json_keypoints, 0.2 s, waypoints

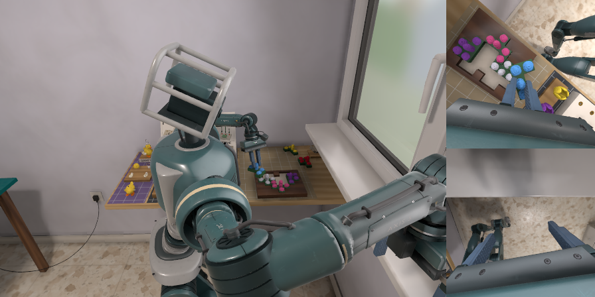R 353 -454 354, 0 0 -100, 0 -100 0, 110. L 321 318 130, 7 -29 -96, -97 -23 0, 18. Base. Camera 7 -697 799, 14 87 -48, 98 -19 -6
{"right": {"points": [352.8, -454.4, 474.4, 352.8, -389.4, 354.3, 352.8, -519.4, 354.4]}, "left": {"points": [312.6, 352.3, 244.2, 302.4, 313.4, 129.6, 339.3, 322.2, 129.6]}, "base": [0.0, 0.0, 0.000]}

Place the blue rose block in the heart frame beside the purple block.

{"right": {"points": [352.9, -454.4, 474.2, 352.9, -389.4, 354.2, 352.9, -519.4, 354.2]}, "left": {"points": [322.7, 347.7, 245.8, 330.8, 309.5, 131.1, 357.2, 329.3, 131.2]}}
